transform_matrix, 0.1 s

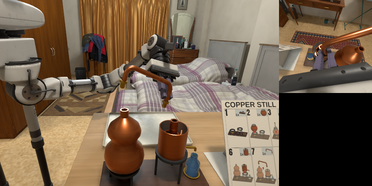R 747 -65 294, 12 -75 -65, -90 -36 26, 13. Base. Camera 667 -556 477, -1 94 -34, 100 3 3
matrix: 0.429 -0.896 0.116 0.747 -0.550 -0.361 -0.753 -0.065 0.716 0.260 -0.648 0.294; gripper: 0.013
base: 0.000 0.000 0.000

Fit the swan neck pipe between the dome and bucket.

matrix: 0.284 -0.952 0.113 0.757 -0.594 -0.267 -0.759 -0.083 0.753 0.149 -0.641 0.306; gripper: 0.000
